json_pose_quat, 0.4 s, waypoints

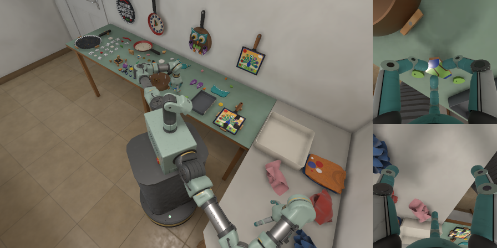R 311 -538 205, 0 0 -100, -31 95 0, 142, tips 0 -82 147, 71 41 147, -71 41 147. L 312 597 38, 0 0 -100, 94 34 0, 30, tips 0 24 133, 18 -12 132, -19 -13 132. Base. Camera -156 -484 1128, 29 52 -80, 91 -42 5
{"right": {"position": [0.311, -0.538, 0.205], "rotation": [0.000, -0.158, 0.987, 0.001], "gripper": 0.142, "thumb": [0.000, -0.082, 0.147], "index": [0.071, 0.041, 0.147], "middle": [-0.071, 0.041, 0.147]}, "left": {"position": [0.312, 0.597, 0.038], "rotation": [0.002, 0.576, 0.818, 0.000], "gripper": 0.030, "thumb": [0.000, 0.024, 0.133], "index": [0.018, -0.012, 0.132], "middle": [-0.019, -0.013, 0.132]}, "base": [0.000, 0.000, 0.000]}

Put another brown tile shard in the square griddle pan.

{"right": {"rotation": [0.000, -0.158, 0.987, 0.002]}, "left": {"position": [0.313, 0.595, 0.071], "rotation": [0.001, 0.586, 0.810, -0.002], "gripper": 0.015, "thumb": [0.000, 0.015, 0.128], "index": [0.011, -0.005, 0.128], "middle": [-0.012, -0.003, 0.127]}}
